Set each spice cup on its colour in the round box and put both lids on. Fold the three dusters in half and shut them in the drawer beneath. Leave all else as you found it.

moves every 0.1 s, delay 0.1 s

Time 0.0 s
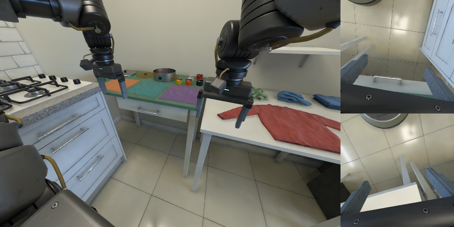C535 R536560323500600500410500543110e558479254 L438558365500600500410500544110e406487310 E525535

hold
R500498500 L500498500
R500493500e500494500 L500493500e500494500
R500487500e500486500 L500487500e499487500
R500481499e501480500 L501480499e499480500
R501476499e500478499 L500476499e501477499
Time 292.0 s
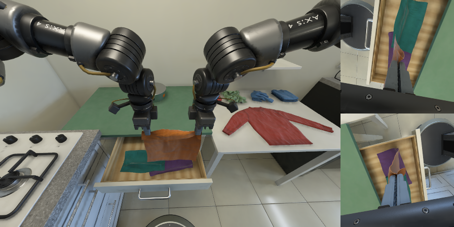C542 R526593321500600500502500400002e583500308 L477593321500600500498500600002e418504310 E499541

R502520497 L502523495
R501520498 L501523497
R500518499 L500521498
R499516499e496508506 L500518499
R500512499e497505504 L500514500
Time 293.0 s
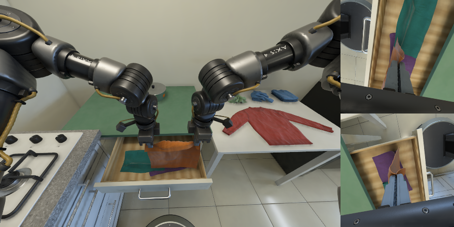C542 R526607320500600500502500400002e581509314 L478609319500600500498500600002e421515317 E499541

hold
hold
hold
R500500500
R500501501 L500502501
R500503503 L500504503
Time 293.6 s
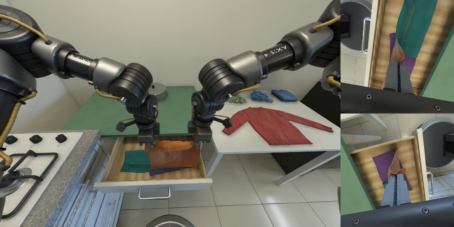C542 R526607320500600500502500400002e581509314 L478609319500600500498500600002e421515317 E499541

R500506506 L499506506
R500508509 L499508508
R500510510 L500510510
R500511511 L500511511
R500511511 L500511511
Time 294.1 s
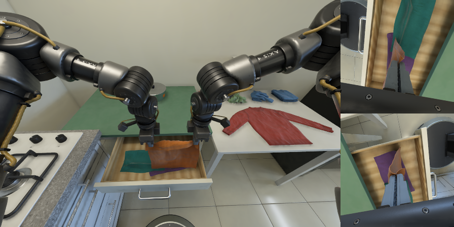C542 R526611324500600500502500400002e580513317 L478613323500600500498500600002e422519319 E499541

R500511511 L499511511
R499511511 L499511511e502506503
R499511512 L499511511
R500512511 L500511511
R500512512 L500511511
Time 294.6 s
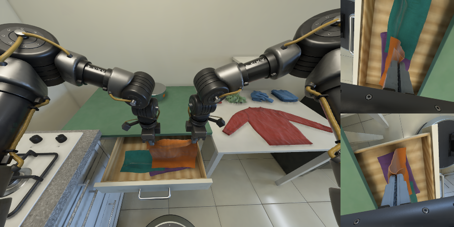C542 R526617329500600500502500400002e579517319 L477619328500600500498500600002e423522321 E499541

R499511511 L499511512
R499511511 L499511512
R500511511 L499511511
R500511511 L500511511501500500500
R500511511 L500511511
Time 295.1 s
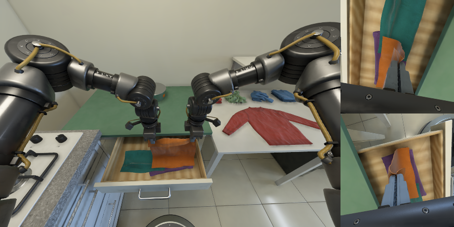C542 R526623335500600500502500400002e578522322 L477625334500600500498500600002e424527322 E499541

R499511512e495506503 L500512511
R499511512 L499511511
R500511511 L499511511
R500511511 L499511511
R500511511 L500511512
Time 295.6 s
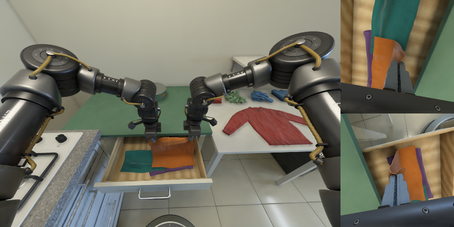C542 R526629341500600500502500400002e575526324 L477630340500600500498500600002e425532324 E499541

R500511512 L500511512
R499511512 L499511511
R499511511 L499511511
R500511511 L499511511
R500511511 L500512511
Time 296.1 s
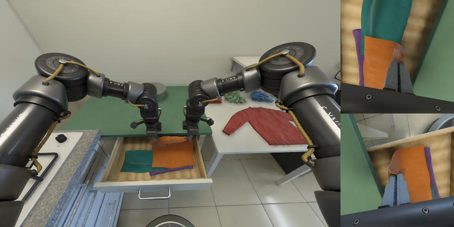C542 R525634347500600500502500400002e573532326 L477636346500600500498500600002e427537325 E499541

R500512511 L500511511e507507502
R500510510 L499510510e505504501
R500508509 L499508508
R499506506 L500506506
R499504504 L500504505
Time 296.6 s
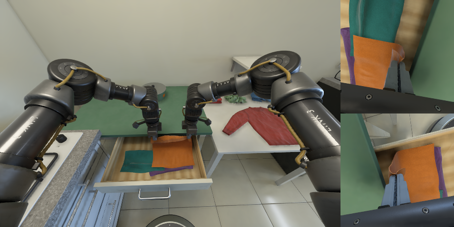C542 R526640353500600500502500400002e571536327 L477642352500600500498500600002e430541326 E499541

R500502502
hold
R500500500 L500500500
hold
hold
R500501498 L500501498
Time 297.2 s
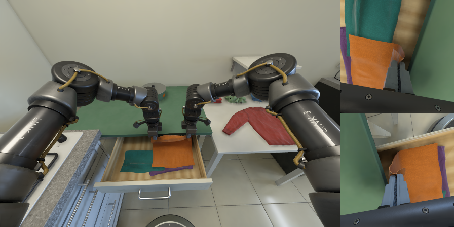C542 R525641354500600500502500400002e570538328 L477643353500600501498499600002e430542327 E499541

R500503496 L500502496
R501505494 L501504494
R501507493 L501506493
R501509491 L501508492499500500500
R501510489499500500500 L501508491
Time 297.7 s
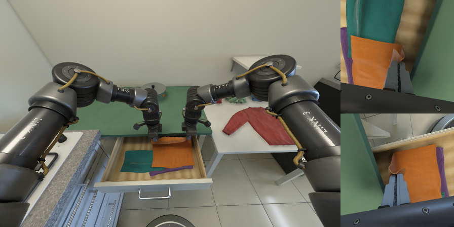C542 R526643352500600500502500400002e571539328 L477645351500600501498499600002e430543327 E499541

R501509488 L501508489
R501509488e501504501 L501508489
R501509488e502502500 L501507489
R501509488 L501507489
R501509487 L501507488
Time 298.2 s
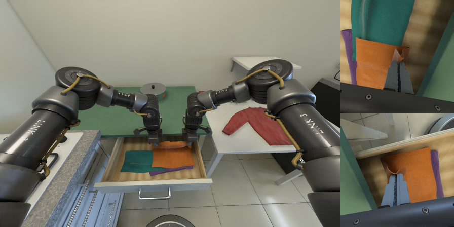C542 R526649346500600499502499400002e572542328 L477649346500600500498500600002e429546327 E499541

R501508488 L501507489
R502509487 L501507488
R501508488 L501506489
R501508487 L501506488
R501508487 L501507488
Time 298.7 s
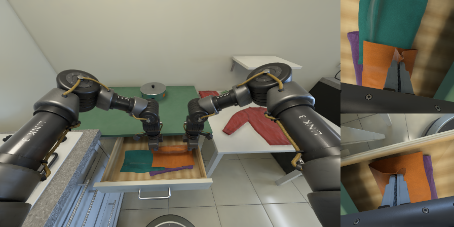C542 R527653340500600499502499400002e573544328 L478652340500600500498500600002e429548327 E499541

R501508487 L501506488
R501508487 L502506488
R501507488e506511501 L501505489
R501506490e508512501 L501505490
R501505492e503511500 L501503493
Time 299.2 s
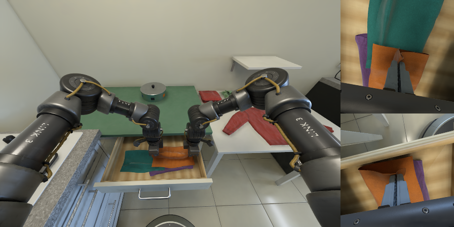C542 R527657333500600499502499400002e575549329 L479656334500600500498500600002e429551328 E499541

R501504494 L501503495
hold
hold
hold
hold
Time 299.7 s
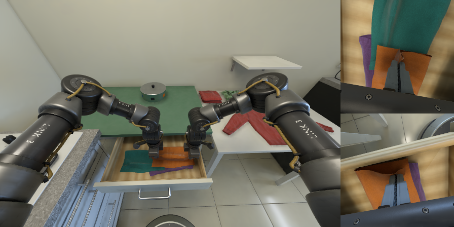C542 R527658331500600499502499400002e576551329 L479657332500600500498500600002e429552328 E499541

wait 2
R500499499 L500499499
L500497499
R500498499 L500495498e500492500
R500497499501499500500 L501493498
R501497498 L501493496
R501498497 L501495495
